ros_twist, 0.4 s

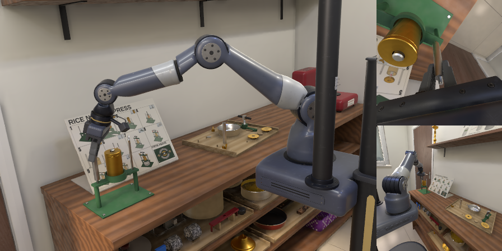R 536 528 189, 24 24 -94, -70 71 0, 17. Base. Camera -468 1009 597, 71 -64 -29, -68 -73 -7

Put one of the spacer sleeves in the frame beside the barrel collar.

twist: {linear: {x: 0.000, y: 0.000, z: -0.031}, angular: {x: 0.00, y: 0.00, z: 0.00}}
gripper: {position: 0.030}
cmd_vel: {linear: {x: 0.000, y: 0.000}, angular: {z: 0.000}}
